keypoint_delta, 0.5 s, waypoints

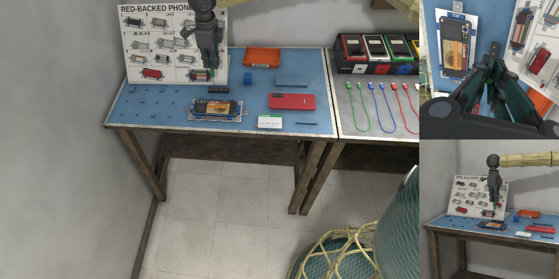R -52 611 780, 2 100 2, 26 -2 96, 6. Base. Camera 1585, -8 81 59, 100 9 0

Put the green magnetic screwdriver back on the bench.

R607485541496501521519500486 B500500500
